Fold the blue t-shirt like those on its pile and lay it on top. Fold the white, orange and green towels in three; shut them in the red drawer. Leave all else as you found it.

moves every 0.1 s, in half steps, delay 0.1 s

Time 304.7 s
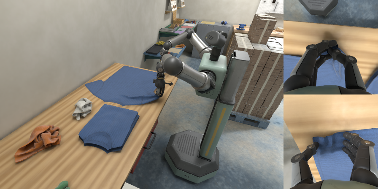C533 R558689628499600497461497408061t500461645i523539646m500539647r477539646e622592662 L541679522501600502461503408000t500501641i523505640m500485648r477498643e546586450

R499500494t500524492i500484497m500483497r500483497
R501498496t500511497i500491499m500490499r500491499
R502498497499500502500t500494504i500501501m500501501r500501501
R501498496t500482508i500507503m500507503r500507503
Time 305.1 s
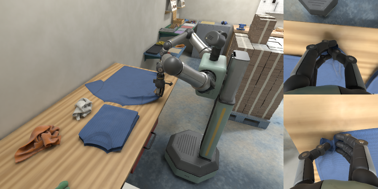C533 R557689627499600496461496408011t500491637i523520644m500520644r477520643e621593662 L541679522501600502461503408000t500501641i523505640m500485648r477498643e546586450

Rt500478508i500510503m500511503r500510503
R500498497t500486505i500504502m500505502r500504502
R500500497t500491502i500502500m500503500r500502500
R501502498t500496501i500497500m500498500r500498500
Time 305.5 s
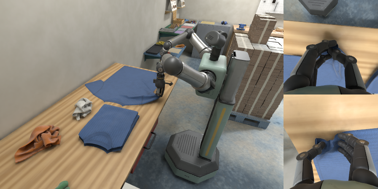C533 R557689626498600496461495408036t500475644i523528647m500528647r477528646e621592662 L541679522501600502461503408000t500501641i523505640m500485648r477498643e546586450

R501502498497500500500t500502500i500498500r500499500
R502502497t500512497i500494499m500493499r500495499
R501502496t500523492i500489497m500488497r500489497
Rt500531486i500483495m500483495r500483495
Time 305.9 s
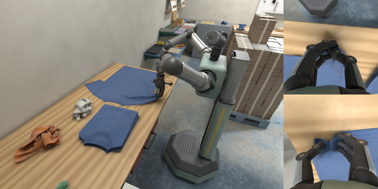C533 R557689625498600495461494408033t500475644i523526647m500526647r477526646e621593662 L541679522501600502461503408000t500501641i523505640m500485648r477498643e546586450

R500500497t500526488i500485495m500485495r500485496
R501498496t500517492i500488497m500488497r500488497
R501498496t500508498i500493499r500493499
Rt500506499
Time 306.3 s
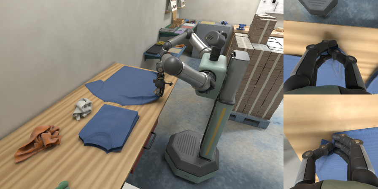C533 R556689624498600494461494408000t500499636i523510642m500516644r477511643e620593662 L541679522501600502461503408000t500501641i523505640m500485648r477498643e546586450

R501500496t500505499i500498501m500489497r500495500
Rt500509496i500497500m500486496r500492498
R501500496499500502500t500509497
Rt500513493i500495498m500483494r500490496
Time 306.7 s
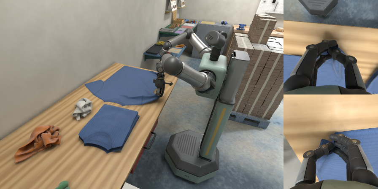C533 R556689624498600494461494408000t500499637i523505642m500516646r477510644e620593662 L541679522501600502461503408000t500501641i523505640m500485648r477498643e546586450

R500500497t500514492i500495498m500482493r500489496
Rt500515492m500481493
R501500496t500515491i500497499r500489495
Ri500498500m500480492r500488495
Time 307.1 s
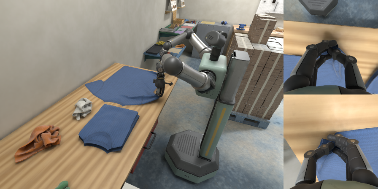C533 R556689623497600494461493408000t500500638i523500640m500517647r477509644e620593662 L541679522501600502461503408000t500501641i523505640m500485648r477498643e546586450

Rt500515490i500498500m500479492
hold
Rt500516490m500478492r500488495
hold
Ri500499500
Rr500487494
Rm500478491
Rt500517489
R503498500
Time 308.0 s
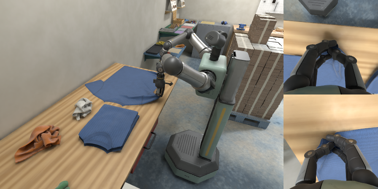C533 R556689623497600494461493408000t500500639i523497640m500517648r477508645e620593662 L541679522501600502461503408000t500501641i523505640m500485648r477498643e546586450

R500492500
R500486500
R500482500i500499500m500477491
R500480500e502486494
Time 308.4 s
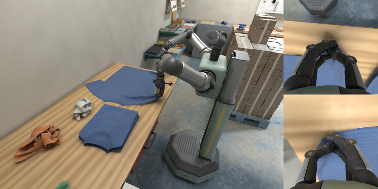C533 R556687623497600494461493408000t500500639i523497640m500517648r477508645e620592662 L541679522501600502461503408000t500501641i523505640m500485648r477498643e546586450

R500480500
R500484500
hold
hold
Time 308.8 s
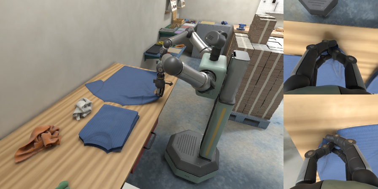C533 R555684623497600494461493408000t500501639i523496640m500517648r477508645e621590661 L541679522501600502461503408000t500501641i523505640m500485648r477498643e546586450

R502498501
hold
L503496500
R499492502 L493482502
R493484502 L482464506
R489480504 L475454508
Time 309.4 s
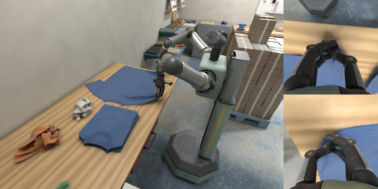C533 R555683624497600494461493408000t500501639i523496640m500517648r477508645e621590661 L541677523501600502461503408000t500501641i523505640m500485648r477498643e546585450

R489480507 L471452510
R488480508 L469454513
R487482507 L467458512
R487482507 L464460513e507478523
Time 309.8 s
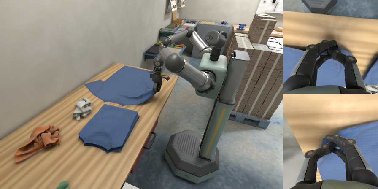C533 R552679625497600494461493408000t500501639i523496640m500517648r477508645e621588660 L534668525502600502461503408000t500501641i523505640m500485648r477498643e548582451

R487484507 L463462514
R484486508 L462464516e505476532
R483486509 L458468518e511468537
R483488509 L457470519e509472540
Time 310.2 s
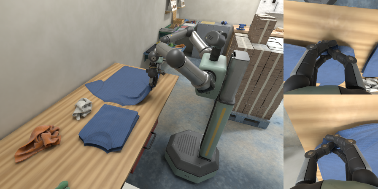C533 R548675627497600494461493408000t500501639i523496640m500517648r477508645e619587658 L526659528502600502461503408000t500501641i523505640m500485648r477498643e549577457

R483488509 L457470519e502482540
R483490509 L455472518e496488540
R482490506 L455476518e495490542
R482492506 L454480519e494492546
